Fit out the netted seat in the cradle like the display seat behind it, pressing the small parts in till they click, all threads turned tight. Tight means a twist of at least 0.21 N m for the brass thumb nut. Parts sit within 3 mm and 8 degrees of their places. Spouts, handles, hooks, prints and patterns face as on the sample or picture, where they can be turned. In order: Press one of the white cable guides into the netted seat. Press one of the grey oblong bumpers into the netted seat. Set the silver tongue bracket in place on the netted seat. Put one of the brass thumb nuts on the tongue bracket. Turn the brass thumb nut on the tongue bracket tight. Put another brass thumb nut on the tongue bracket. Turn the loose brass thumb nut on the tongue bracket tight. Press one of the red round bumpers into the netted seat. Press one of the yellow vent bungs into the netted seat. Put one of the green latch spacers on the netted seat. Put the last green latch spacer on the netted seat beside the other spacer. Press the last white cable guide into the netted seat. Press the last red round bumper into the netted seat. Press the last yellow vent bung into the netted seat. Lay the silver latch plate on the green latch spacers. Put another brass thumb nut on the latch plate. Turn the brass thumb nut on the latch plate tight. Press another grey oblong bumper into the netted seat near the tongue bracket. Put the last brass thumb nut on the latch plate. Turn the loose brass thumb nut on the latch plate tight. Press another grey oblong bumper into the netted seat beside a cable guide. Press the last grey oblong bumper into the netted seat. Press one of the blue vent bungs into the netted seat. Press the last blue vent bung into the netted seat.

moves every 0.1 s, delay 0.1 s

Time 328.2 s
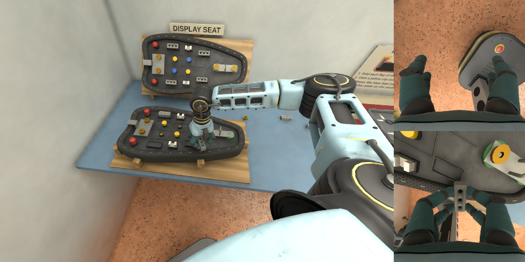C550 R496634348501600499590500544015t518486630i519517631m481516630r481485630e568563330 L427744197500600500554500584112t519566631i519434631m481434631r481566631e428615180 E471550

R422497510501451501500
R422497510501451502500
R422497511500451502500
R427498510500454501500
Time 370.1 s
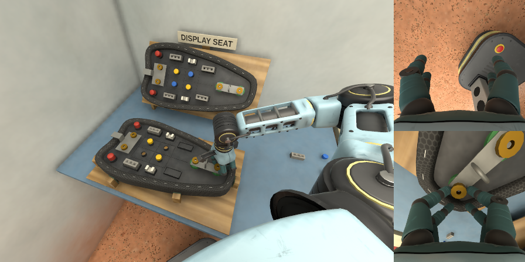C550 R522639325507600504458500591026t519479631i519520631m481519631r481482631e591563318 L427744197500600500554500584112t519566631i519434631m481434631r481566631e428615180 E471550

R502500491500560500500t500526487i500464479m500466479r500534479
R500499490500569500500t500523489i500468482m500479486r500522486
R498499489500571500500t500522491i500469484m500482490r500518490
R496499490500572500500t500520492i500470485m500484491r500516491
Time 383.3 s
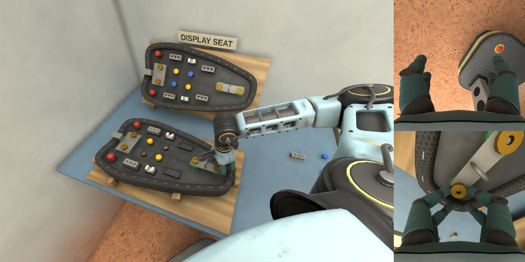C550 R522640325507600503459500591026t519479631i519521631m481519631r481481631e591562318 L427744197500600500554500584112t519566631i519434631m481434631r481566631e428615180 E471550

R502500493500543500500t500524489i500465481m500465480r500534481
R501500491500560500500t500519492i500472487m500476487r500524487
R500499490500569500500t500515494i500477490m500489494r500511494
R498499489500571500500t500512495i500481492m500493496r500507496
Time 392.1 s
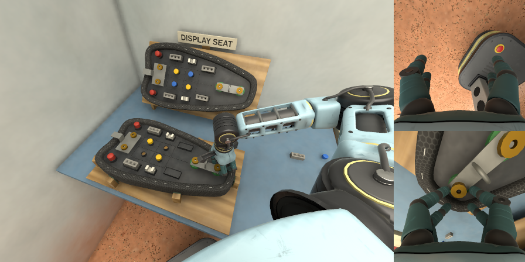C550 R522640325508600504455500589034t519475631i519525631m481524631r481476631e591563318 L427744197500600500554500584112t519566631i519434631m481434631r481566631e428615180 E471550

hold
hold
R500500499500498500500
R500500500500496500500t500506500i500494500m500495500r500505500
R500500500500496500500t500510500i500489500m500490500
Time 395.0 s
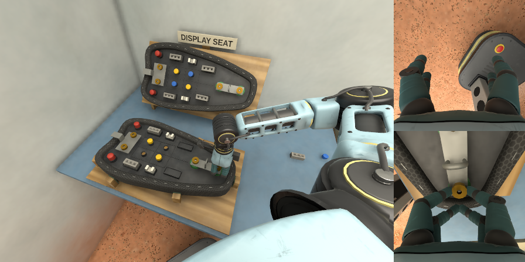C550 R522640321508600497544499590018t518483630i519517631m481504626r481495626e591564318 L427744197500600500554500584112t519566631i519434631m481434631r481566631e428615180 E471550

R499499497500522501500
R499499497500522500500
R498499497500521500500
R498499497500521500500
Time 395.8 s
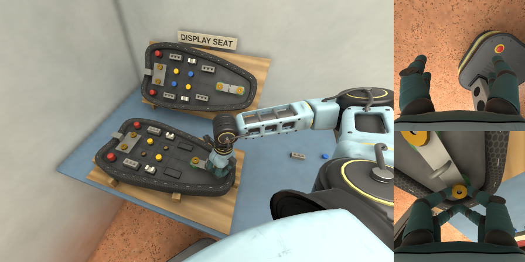C550 R521640319506600494582499558019t517483630i519517631m481504626r481495626e591564317 L427744197500600500554500584112t519566631i519434631m481434631r481566631e428615180 E471550

R498499497500522501500
R498499498500522501500
R498499498500521500500
R498499498500516500500
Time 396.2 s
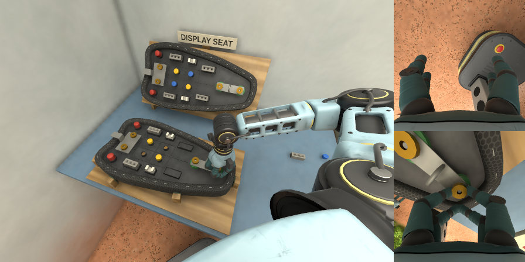C550 R520640319503600492593500538019t517483630i519517631m481504626r481495626e591565317 L427744197500600500554500584112t519566631i519434631m481434631r481566631e428615180 E471550

hold
hold
hold
Rt503534479i499451458
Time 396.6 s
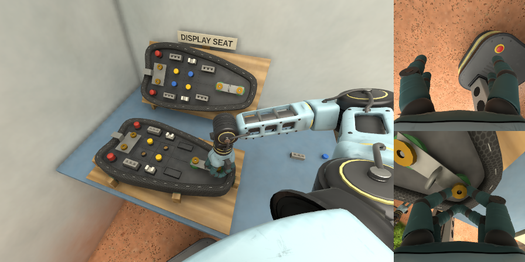C550 R520640319503600492595499531019t516483630i519517631m481504626r481495626e591565317 L427744197500600500554500584112t519566631i519434631m481434631r481566631e428615180 E471550

Ri499451458
Rt501519492i499470484m500481487r500520487
Rt499500500i500499500m500499500r500499500
Rt499498500i500502500m500502500r500498500
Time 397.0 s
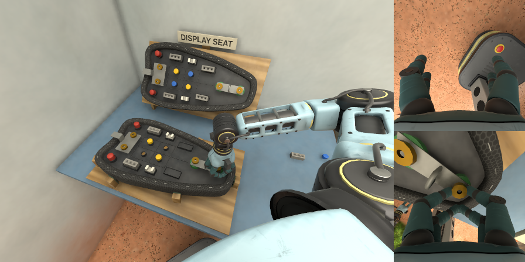C550 R520640319503600492595499531021t517482630i519518631m481505626r481494627e591565317 L427744197500600500554500584112t519566631i519434631m481434631r481566631e428615180 E471550

Rt500496500i500504500m500504500r500496500
Rt501494500i500505500m500511502r500491502
Rt502493500i500505499m500514503r500488503
Rt502497501i500503500m500514504r500488504
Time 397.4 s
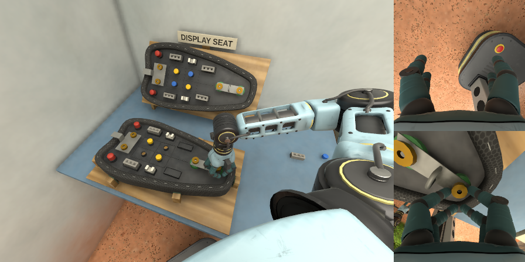C550 R520640319503600492595500530032t517475630i519524631m481514628r481486628e591565317 L427744197500600500554500584112t519566631i519434631m481434631r481566631e428615180 E471550

Rm500510503r500491503
R500495499m500506502r500494502
R500488499m500504501
R504479503500502500500t500499500i500501500m500504500r500496500
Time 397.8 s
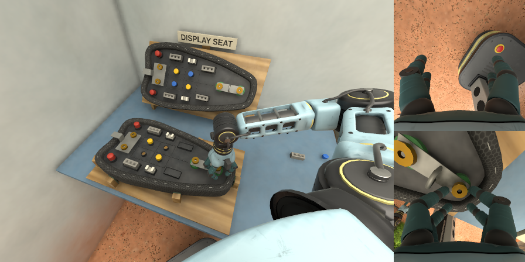C550 R520640319503600492595500530034t518475631i519525631m481523631r481477631e591565317 L427744197500600500554500584112t519566631i519434631m481434631r481566631e428615180 E471550

R511471509500505500500m500503500
R523473520500513500500
R537484533501524500500i500501500
R550496544501534500500
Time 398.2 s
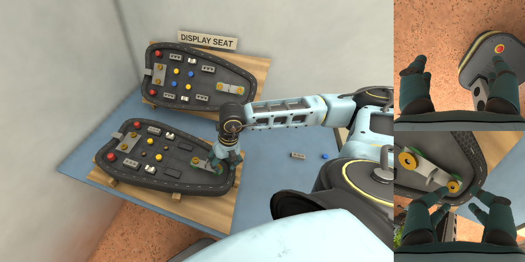C550 R526631324501600492598500518036t518474631i519526631m481526631r481474631e598560312 L427744197500600500554500584112t519566631i519434631m481434631r481566631e428615180 E471550

R558504551501540500500
R564507551502543500500
R568509548502544499500
R573510540502545498500
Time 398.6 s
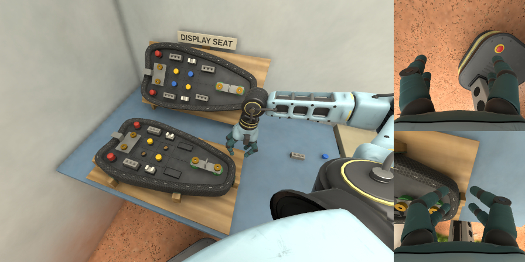C550 R542633339498600493597500478037t518474631i519526631m481526631r481474631e604557304 L427744197500600500554500584112t519566631i519434631m481434631r481566631e428615180 E471550

R577510532502545498500e517491471
R581510522502545498500e517492470
R583511512502545498500e515492467
R583511501502545498500e514490465
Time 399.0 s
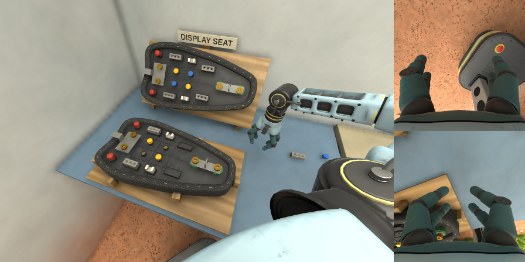C550 R567636349496600496574500433037t518474631i519526631m481526631r481474631e610554295 L427744197500600500554500584112t519566631i519434631m481434631r481566631e428615179 E471550

R583511492501545498500e512489465
R582511484501545498500e510489466
R581511478501545497500e508490467
R579510473501544497500e507493467
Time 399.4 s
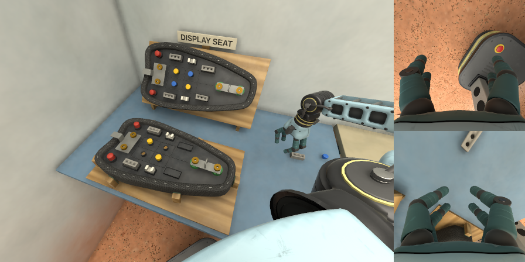C550 R597640346496600499526500403037t518474631i519526631m481526631r481474631e614550281 L427744197500600500554500584112t519566631i519434631m481434631r481566631e428615180 E471550

R578510469500544497500
R576510466500544498500
R576511464500545498500
R572510465500543498500
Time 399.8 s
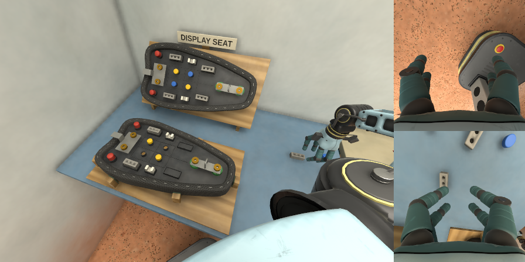C550 R623644336498600500476500403037t518474631i519526631m481526631r481474631e615548272 L427744197500600500554500584112t519566631i519434631m481434631r481566631e428615180 E471550

R566509468499539498500e501503489
R551513475499530498500e501508496
R533520484499519498500
R517523492500510498500
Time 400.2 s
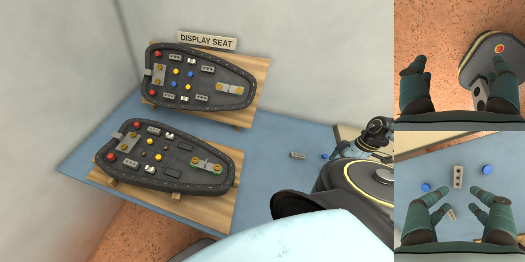C550 R641649327499600500442499419037t518474631i519526631m481526631r481474631e616550270 L426744197500600500554500584112t519566631i519434631m481434631r481566631e428615180 E471550

R507521496500504499500
R502514499
R500507499
hold
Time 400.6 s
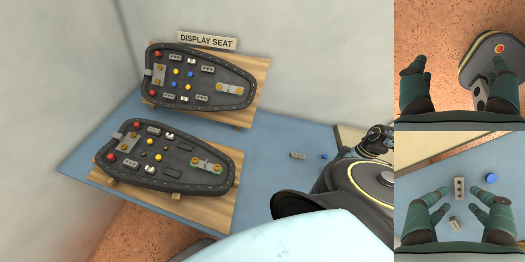C550 R643655326500600500439500421037t518474631i519526631m481526631r481474631e616552273 L426744197500600500554500584112t519566631i519434631m481434631r481566631e428615180 E471550

hold
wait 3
R498499500
R498500501
hold
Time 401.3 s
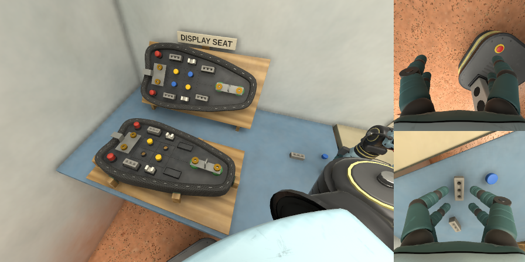C550 R643655326500600500439500421037t518474631i519526631m481526631r481474631e616553273 L426744197500600500554500584112t519566631i519434631m481434631r481566631e428615180 E471550

hold
hold
R499499499
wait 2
R499503500
R500507500
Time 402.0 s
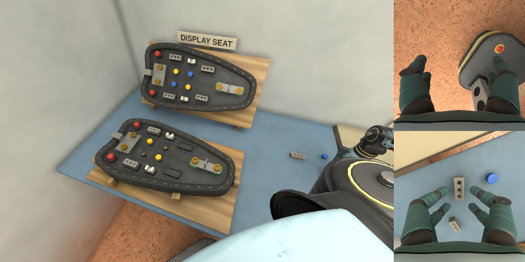C550 R643655326500600500439500421037t518474631i519526631m481526631r481474631e616553273 L426744197500600500554500584112t519566631i519434631m481434631r481566631e428615180 E471550

R500513500
R500517499
R499518499
R499518499
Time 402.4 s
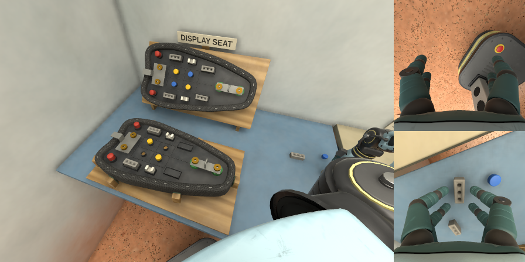C550 R643659326500600500439500421037t518474631i519526631m481526631r481474631e615554275 L427744197500600500554500584112t519566631i519434631m481434631r481566631e428615180 E471550

R500515499
R500511500t500506500i500494500m500495500r500506500
Rt500512500i500488500m500488500r500512500
R499502500i500488500
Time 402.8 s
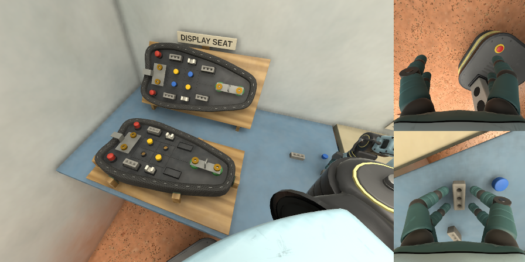C550 R643665326500600500439500421031t518477631i519524631m481524631r481476631e615557279 L426744197500600500554500584112t519566631i519434631m481434631r481566631e428615180 E471550

Rt500510497i500484495m500485495r500515495
Rt500522488i500466480m500467481r500533481
Rt500533478i500453461m500454463r500547462
Rt500534477i500452459m500453461r500547460
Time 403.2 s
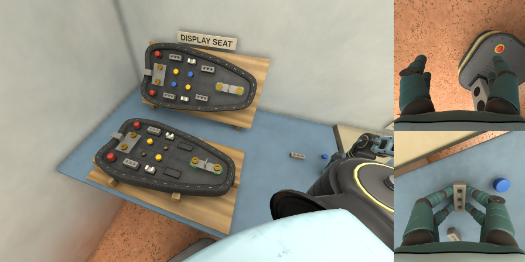C550 R643665326500600500439500421016t518484630i519516631m481516630r481484630e615557279 L426744197500600500554500584112t519566631i519434631m481434631r481566631e428615180 E471550

Rt500534477i500452457m500453458r500547458
Ri500452456m500452457
Rr500547458
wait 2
R499493500
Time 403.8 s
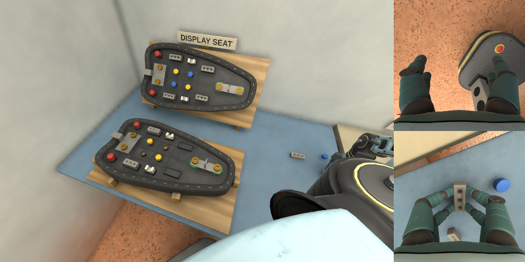C550 R643665326500600500439500421015t518485629i519516630m481516630r481485630e615557279 L426744197500600500554500584112t519566631i519434631m481434631r481566631e428615180 E471550

R497485500
R490473500e502487481
R479464500500499500500
R461464501500498500500
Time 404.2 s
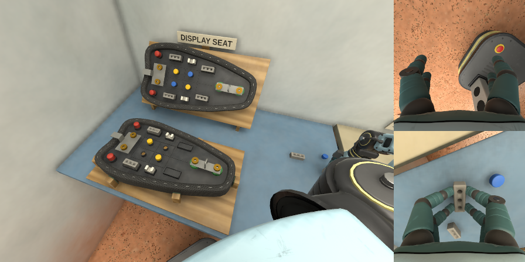C550 R641658326500600500439500421015t518485629i519516630m481516630r481485630e615553274 L426744197500600500554500584112t519566631i519434631m481434631r481566631e427615180 E471550

R443469503500497500500
R430475504500496500500e499478487
R423478504500496500500e498482492
R420479504500496500500e498487497
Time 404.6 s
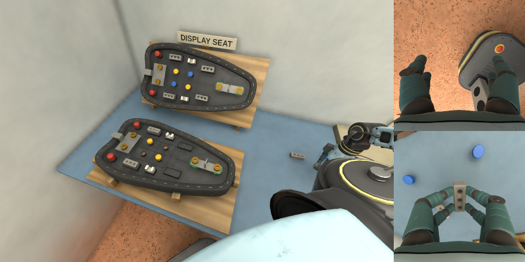C550 R624650328500600500442500419015t518485629i519516630m481516630r481485630e616547270 L427744197500600500554500584112t519566631i519434631m481434631r481566631e428615180 E471550

R419480504500496501500e499493500
R418480503499496501500
R418480503499495501500
R419480502500495501500
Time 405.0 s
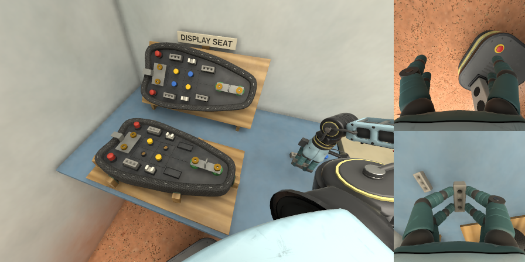C550 R595643329501600500446500416015t518485629i519516630m481516630r481485630e615543271 L427744197500600500554500584112t519566631i519434631m481434631r481566631e428615180 E471550

R419480502500496501500
R419481500500496501500e497513529
R419481498500496501500e495516535
R420480496500496501500e492519540
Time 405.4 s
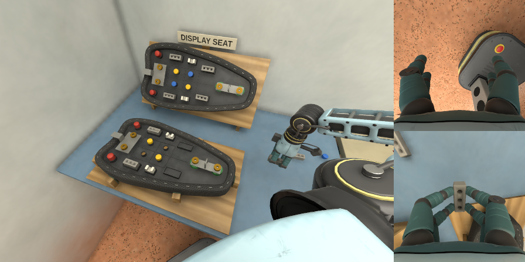C550 R569636330501600500450500413015t518485629i519516630m481516630r481485630e614546279 L427744197500600500554500584112t519566631i519434631m481434631r481566631e428615180 E471550

R420480495500496501500e487522547
R420480495500496501500
R420480495500495501500
R421480495
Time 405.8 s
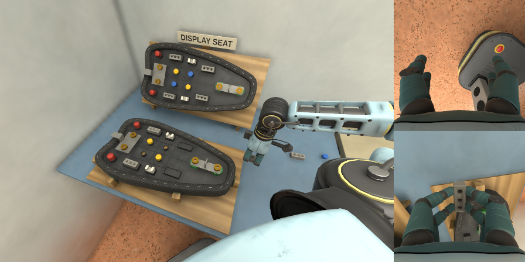C550 R547631329500600500453500411015t518485629i519516630m481516630r481485630e611551291 L427744197500600500554500584112t519566631i519434631m481434631r481566631e428615180 E471550

R421481494500496501500
R420483493500496500500
R420486493500495500500
R419491491500495501500e429517552
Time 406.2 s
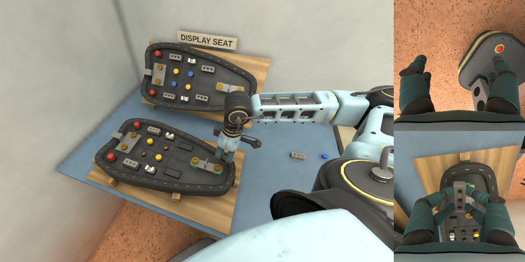C550 R521625327501600500458500409015t518485629i519516630m481516630r481485630e598560312 L427744197500600500554500584112t519566631i519434631m481434631r481566631e428615180 E471550

R419497490500495501500t500533478i500452455m500452456e425515544
R421507488500496501500
R423515488500496501500
R430522488500496501500
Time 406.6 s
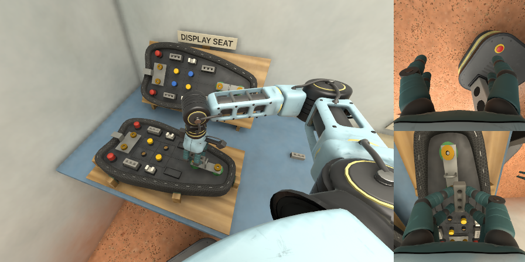C550 R492625324501600499463500407015t518485629i519516630m481516630r481485630e568567329 L427744197500600500554500584112t519566631i519434631m481434631r481566631e428615179 E471550

R439526489
R457530492501497501500
R475531495
R489527498
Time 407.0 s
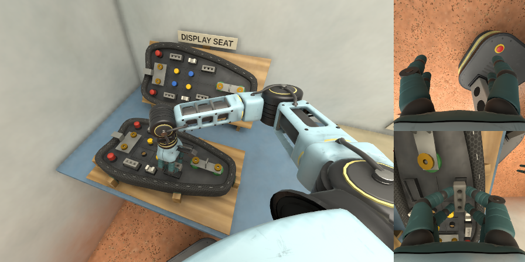C550 R476633321501600499465500406015t518485629i519516630m481516630r481485630e553572331 L427744197500600500554500584112t519566631i519434631m481434631r481566631e429615179 E471550

R497521499
R500513500
R501507499500500501500
hold
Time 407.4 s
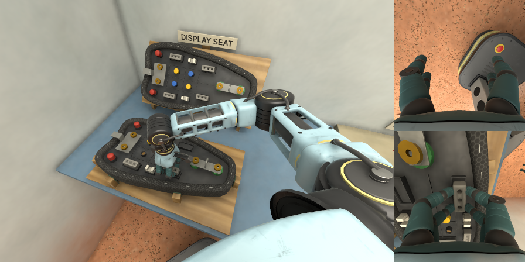C550 R474640321501600500466500406015t518485629i519516630m481516630r481485630e549575330 L427744197500600500554500584112t519566631i519434631m481434631r481566631e428615179 E471550

hold
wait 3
R502499500
R503499500
hold
